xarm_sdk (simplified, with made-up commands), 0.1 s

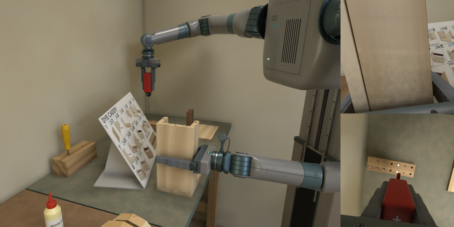R 475 -678 245, 0 -1 -100, -85 53 0, 42. L 489 -73 135, 85 -52 0, -52 -85 0, 104. Base. Camera 641 741 538, -19 -94 -30, -98 20 0
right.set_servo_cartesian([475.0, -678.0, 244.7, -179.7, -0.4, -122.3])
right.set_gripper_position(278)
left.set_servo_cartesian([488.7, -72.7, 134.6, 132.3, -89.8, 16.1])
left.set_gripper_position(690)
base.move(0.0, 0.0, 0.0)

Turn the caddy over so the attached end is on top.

right.set_servo_cartesian([475.1, -678.1, 245.5, -179.7, -0.4, -122.3])
right.set_gripper_position(209)
left.set_servo_cartesian([490.4, -74.0, 134.6, 153.1, -89.7, -4.7])
base.move(0.1, 0.0, 0.0)
